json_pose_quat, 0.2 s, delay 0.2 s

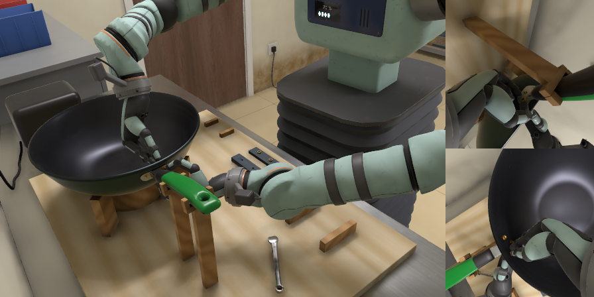R 576 -21 1017, 1 88 -47, 26 -45 -85, 0, tips 11 36 104, 18 41 105, 3 42 105. L 575 -2 1005, 38 -72 58, -41 43 80, 7, tips 15 -25 91, 15 -53 92, 5 -36 62. Base. Camera 831 484 1397, -52 -65 -56, -75 66 -7
{"right": {"position": [0.576, -0.021, 1.017], "rotation": [0.512, -0.849, -0.109, -0.069], "gripper": 0.000, "thumb": [0.011, 0.036, 0.104], "index": [0.018, 0.041, 0.105], "middle": [0.003, 0.042, 0.105]}, "left": {"position": [0.575, -0.002, 1.005], "rotation": [0.841, 0.453, 0.073, 0.286], "gripper": 0.007, "thumb": [0.015, -0.025, 0.091], "index": [0.015, -0.053, 0.092], "middle": [0.005, -0.036, 0.062]}, "base": [0.000, 0.000, 0.000]}

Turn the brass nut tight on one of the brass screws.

{"right": {"position": [0.576, -0.020, 1.017], "thumb": [0.012, 0.038, 0.104], "index": [0.019, 0.042, 0.105], "middle": [0.003, 0.041, 0.104]}, "left": {"position": [0.576, -0.002, 1.005], "rotation": [0.832, 0.490, 0.198, 0.167], "gripper": 0.005, "thumb": [0.015, -0.026, 0.091], "index": [0.015, -0.052, 0.092]}}
